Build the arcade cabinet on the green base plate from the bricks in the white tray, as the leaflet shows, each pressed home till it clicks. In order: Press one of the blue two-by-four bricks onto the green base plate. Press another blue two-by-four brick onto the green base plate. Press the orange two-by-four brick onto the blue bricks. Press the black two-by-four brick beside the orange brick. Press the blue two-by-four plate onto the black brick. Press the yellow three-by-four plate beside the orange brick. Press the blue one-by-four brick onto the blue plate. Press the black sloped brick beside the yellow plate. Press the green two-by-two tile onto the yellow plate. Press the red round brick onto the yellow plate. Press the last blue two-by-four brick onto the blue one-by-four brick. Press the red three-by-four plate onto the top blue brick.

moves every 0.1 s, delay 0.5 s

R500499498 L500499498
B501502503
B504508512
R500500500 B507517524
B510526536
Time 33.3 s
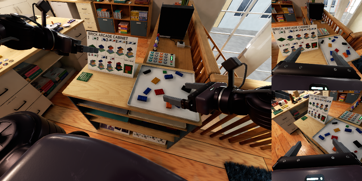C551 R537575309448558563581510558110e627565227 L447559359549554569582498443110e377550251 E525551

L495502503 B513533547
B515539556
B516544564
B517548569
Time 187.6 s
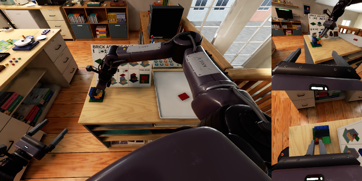C551 R440630352451587500501500600014e546549338 L407622294535519592594500465110e384558172 E469551

hold
hold
hold
hold
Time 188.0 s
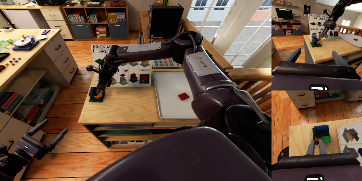C551 R441630352451587500500500600014e546549338 L407622294535519592594500465110e384558172 E469551

R501509500501501500500
R500517500
R501516499
R502510499
R502505500
R502503500
R501503499
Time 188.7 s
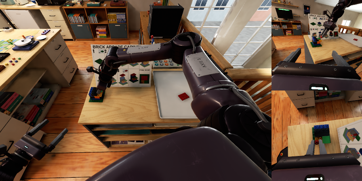C551 R441633352451587501501500600014e546550339 L407622294535519592594500465110e384557172 E469551

R501503499
R502503500
R502505500
R503506500500500499500
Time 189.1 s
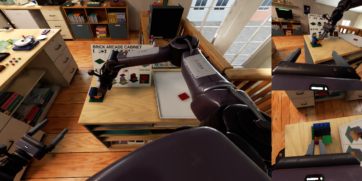C551 R441637352451587501501500600014e545552338 L407622294535519592594500465110e384557172 E469551

R503505500
R503505500
hold
hold
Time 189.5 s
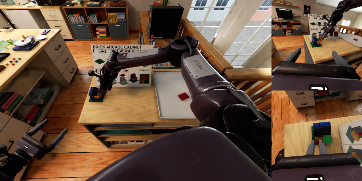C551 R440638352451587501501500600014e545553339 L407622294535519592594500465110e384558172 E469551

hold
hold
R503505500500500498508
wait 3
R503504500500501500511
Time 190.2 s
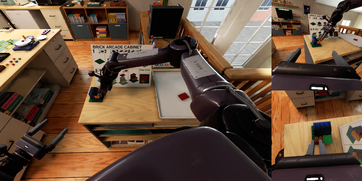C551 R440639352451587501501500600014e544553339 L407622294535519592594500465110e384558173 E469551

R502501500
R500495499501500501500
R500496499
hold
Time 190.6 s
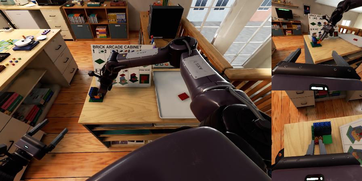C551 R440639352452587501500500600015e544553339 L407622295535519592594500465110e384558173 E469551

hold
hold
R503487499
R508475499500501500540
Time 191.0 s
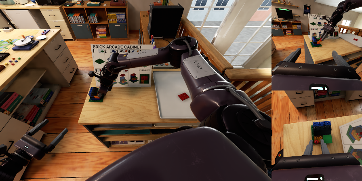C551 R441639352451587501501499600025e545553338 L407622294535519592594500465110e384557172 E469551

R525475498500502500540
R542482497500503500540
R552491497499503500540
R554497497499503500540
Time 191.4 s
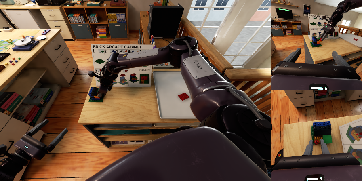C551 R441639352451587501501499600025e545553338 L407622294535519592594500465110e384557172 E469551

R555502496500503500500
R555503496500503499500
R555503496500503499500e546499478
R554503497500504500500
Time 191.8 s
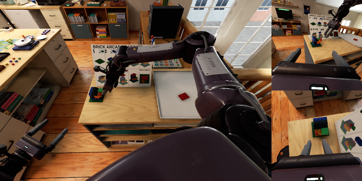C551 R453629351451587503505499600045e556549338 L407622294535519592594500465110e385557172 E469551

R554503496499504500500
R555503496499503499500
R555504496500503499500
R554504496500503499500
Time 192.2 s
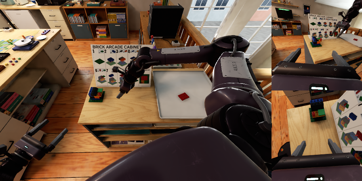C551 R477630350452588505509499600078e579549332 L407622294535519592594500465110e384557172 E469551

R554503496500503499500
R554502497500503500500
R554503496499504500500
R554503496499504499500
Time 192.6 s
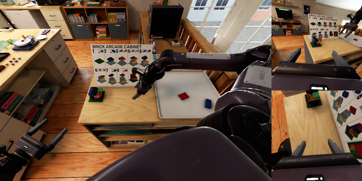C551 R501631349452588508515499599078e599551318 L407622294535519592594500465110e384557172 E469551

R554503496500503499500
R554503496500503499500e510503462
R554503496500503499500e507504465
R554503497500504500500e505501469
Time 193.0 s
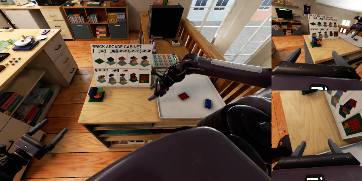C551 R525632348453588510520499598078e614553299 L407622294535519592594500465110e384557172 E469551

R554503496500504500500e504499474
R554503496499503499500
R553503496500503499500
R553503496500504499500e501495486
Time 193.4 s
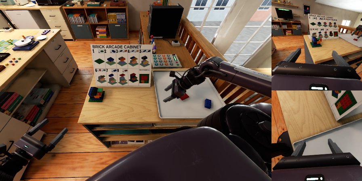C551 R549634347455588512525499597078e620555280 L407622295535519592594500465110e384558173 E469551

R554503496500504499500e501495490
R554503496500503500500e500495495
R554503495500503500500e500496498
R553503496500504499500
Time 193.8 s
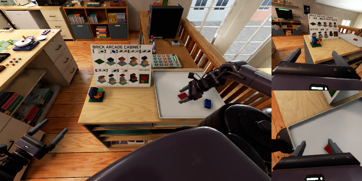C551 R573636346455588514530500595078e622554268 L407622295535519592594500465110e383558173 E469551

R549505496499504499500
R542507497
R530511498500502499500
R517512498e500496508
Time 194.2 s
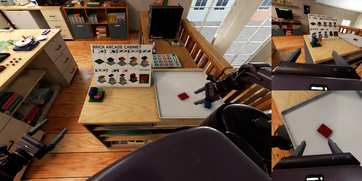C551 R597637345456588517535500594078e622552263 L407622295535519592594500465110e383558173 E469551

R507507498e501496504
Re499498502
hold
hold
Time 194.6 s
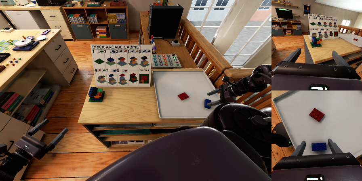C551 R617640345458589518539500592078e622549266 L407622295535519592594500465110e383558173 E469551

hold
hold
R499499499
R498499499
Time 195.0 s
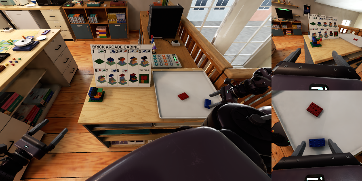C551 R620643344458589518540500592078e622548268 L407622295535519592594500465110e383558173 E469551

hold
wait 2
R500508499
R500517499e499499509
R500517499e500497509
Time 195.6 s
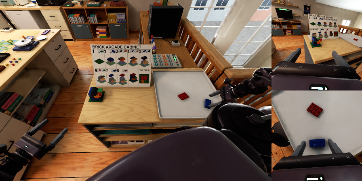C551 R620643344459589518540500592078e622548268 L407622295535519592594500465110e383558173 E469551

R500513498e500498506
R500506498
hold
hold
R500499499500500500460
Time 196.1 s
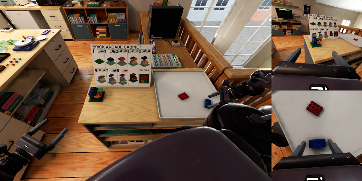C551 R620647344458589518540500592078e622548270 L407622295535519592594500465110e383558173 E469551

R500499499500500501460
R499500499500500500460
hold
R500499499500500500460
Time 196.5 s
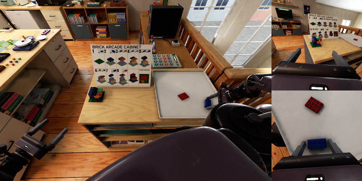C551 R620651344459589518540500592078e621547271 L407622295535519592594500465110e383558173 E469551

R500498499500500500490
R500499498500500500490
R500499498501500500490
R500499499
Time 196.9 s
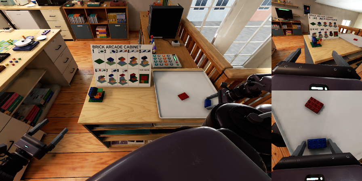C551 R620651344458589518540500591069e621547272 L407622295535519592594500465110e383558173 E469551

R499499499500500500500
hold
R500499499
hold
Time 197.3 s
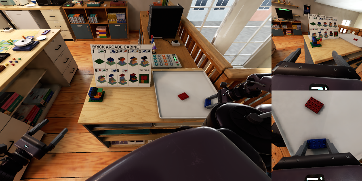C551 R620651344458589518540500591062e621547272 L407622295535519592594500465110e383558173 E469551

hold
R499486499
R496473499
R483469499500498500500
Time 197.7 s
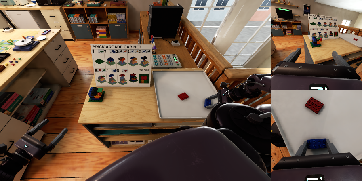C551 R620651344458589519540500591062e622547271 L407622295535519592594500465110e383558173 E469551

R467471501500497501500
R456479503500497500500e501500488
R450487504500497500500e501505493
R448492504500497501500e501506498
R447495504500497501500
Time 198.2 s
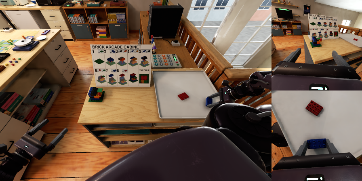C551 R619645344459589519540500591062e621545269 L407622295535519592594500465110e383558173 E469551

R447495504500497500500
R447495503500497500500
R447495503500497500500e501507515
R447495504501496501500e499509519
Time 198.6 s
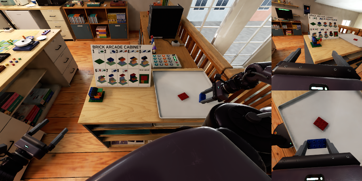C551 R601636346458589517536500593062e622544265 L407623295535519592594500465110e383558173 E469551

R447496504501496501500e497508524
R447496504500497500500
R448495503500497500500
R448495503500497500500
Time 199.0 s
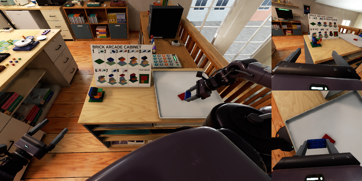C551 R578634347457589514532500595062e622546268 L407622295535519592594500465110e383558173 E469551

R448495503500497500500
R447495504500497500500
R447496504501497501500
R448496504501497501500
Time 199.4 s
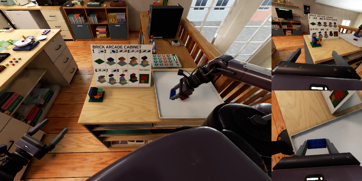C551 R554632349456589512527500596062e621549278 L407622295535519592594500465110e383558173 E469551

R448495503500497500500
R448495503500497500500
R448495504500497500500e465502540
R447495503500497500500e461500538
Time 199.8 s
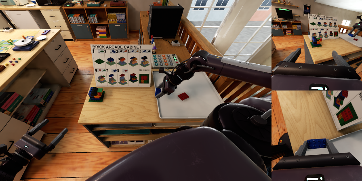C551 R530630351456589510522500598062e615551295 L407622295535519592594500465110e384558173 E469551

R447495504501497500500e459498534
R448495503501497501500
R448494503500497501500
R449495503500497500500
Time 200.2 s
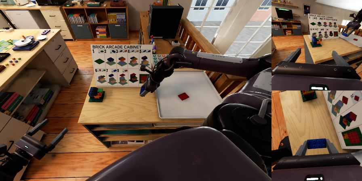C551 R507629352455589508518500598062e604553313 L407622294535519592594500465110e384558173 E469551

R449495504500497500500
R448495504501497501500
R448495503501497501500
R448495503500497500500
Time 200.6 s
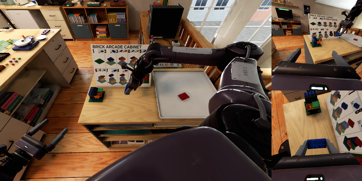C551 R483627354455589506513500599062e585552328 L407622294535519592594500465110e384557172 E469551

R448496504500497500500
R450499504501497500500
R457503504501497501500
R465507503
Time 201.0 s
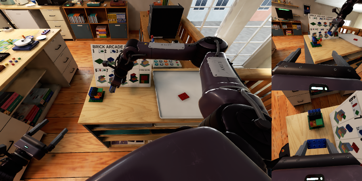C551 R460625355455589503508500600062e564553337 L407622294535519592594500465110e384557172 E469551

R479512502501499501500
R492514500
R500509500500500500500
R502502500
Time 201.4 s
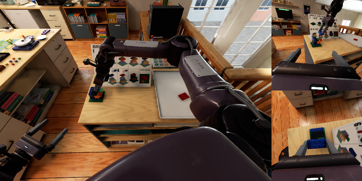C551 R437624357455589501503500600062e540552338 L407622294535519592594500465110e385557172 E469551

hold
hold
hold
hold
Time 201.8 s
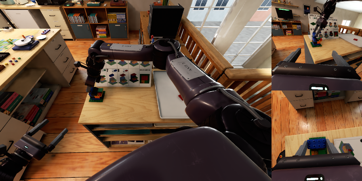C551 R426629358454589501501499600062e529554336 L408622294535519592594500465110e385557172 E469551

R503499500
R504499500
hold
hold
hold
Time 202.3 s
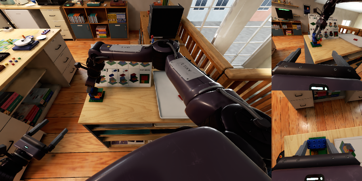C551 R425630358454589501501500600062e528555336 L407622294535519592594500465110e385557172 E469551

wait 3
R501504499500499500500
R500507499
R500506499500499500500
R501503500
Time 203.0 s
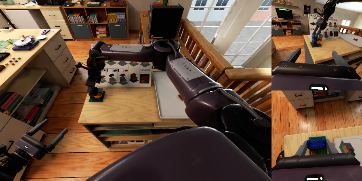C551 R426630358454589501501500600062e529555336 L407622294535519592594500465110e385557172 E469551

R502503500
R502503499
R502506499
R503510499500500499500
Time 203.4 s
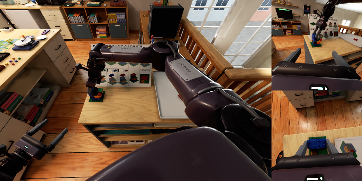C551 R425632358455589500500500600062e528556336 L407622294535519592594500465110e385557172 E469551

R504514499
R505518499499500497500
hold
R505516499
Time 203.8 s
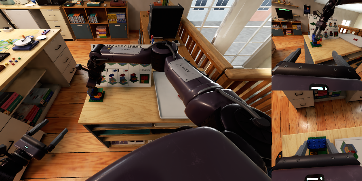C551 R425633358454589500500500600062e527556336 L407622294535519592594500465110e384557172 E469551

hold
hold
hold
R503508499500500499500
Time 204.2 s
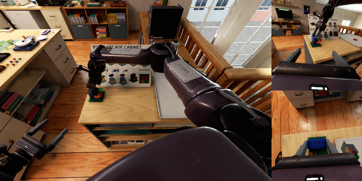C551 R425634359454589500500500600062e526557336 L407622295535519592594500465110e384558173 E469551

R502502499500500500511
R502500499
hold
hold
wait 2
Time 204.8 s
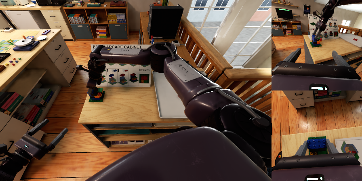C551 R425634359454589500500500600062e526557336 L407622295535519592594500465110e384558173 E469551

hold
R501499500
hold
hold
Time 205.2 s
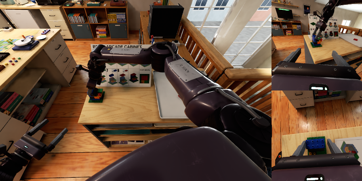C551 R425634358454589500500500600073e527557335 L407622294535519592594500465110e385557172 E469551

hold
R504486500
R509475500500502500505
R525476500500506500500
R542485500500509500500
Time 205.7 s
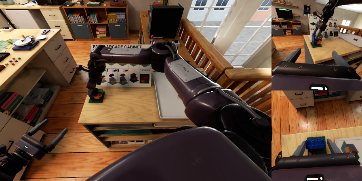C551 R425634358455589500500500600073e527557335 L407622294535519592594500465110e385557172 E469551

R553494501500511501500
R556500502500511501500
R555504501499510500500e547501497
R554505501499510499500e547499493
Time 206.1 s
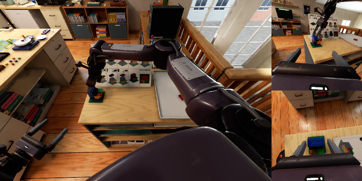C551 R428627358454589501502500600073e530554336 L407622294535519592594500465110e385557172 E469551

R554506501500511500500e548502489
R556506501500511500500e546501486
R556505500500511500500
R555505500500511500500
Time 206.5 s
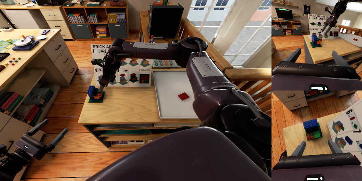C551 R450626359455589509519500598078e552554338 L407622294535519592594500465110e384557172 E469551

R555505501499510499500
R555506501499510499500
R555506501500511500500
R556506501500511500500
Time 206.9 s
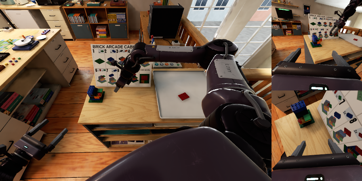C551 R475628360457589516535500594078e574553334 L407622294535519592594500465110e384557172 E469551

R556505501500511500500
R555505500500511500500
R554505500500510500500
R555506501500510499500
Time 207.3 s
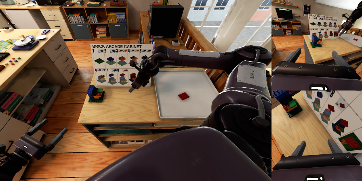C551 R499630361460589523550500587078e593554323 L407621294535519592594500465110e384557172 E469551

R555506501500511500500
R556506500500511500500
R556505500500511500500
R555505500500511500500
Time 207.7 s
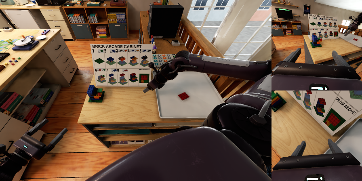C551 R523632362464589529564500577078e609552307 L407621294535519592594500465110e384557172 E469551

R555505500500511500500e507496472
R554506500500511500500e505497476
R550507500500510500500e503498481
R544510499500509499500
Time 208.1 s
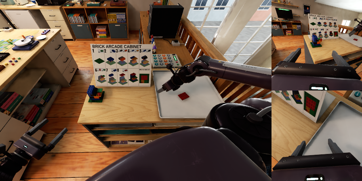C551 R548635363470589535576500565078e617549290 L407621295535519592594500465110e384557172 E469551

R531512500500507499500
R518512500500504500500
R508507499
hold
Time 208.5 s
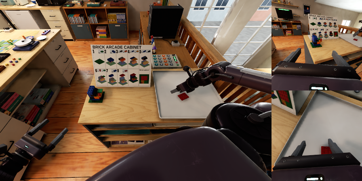C551 R572639364476589539586501552078e621548277 L407623295535519592594500465110e383558173 E469551

hold
R500499499
R500501499
R499508497
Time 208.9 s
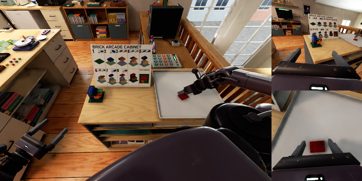C551 R584644364480589541590500544078e621546274 L407622295535519592594500465110e383558173 E469551

R499514495
R499516496
R499514498
R500507499
hold
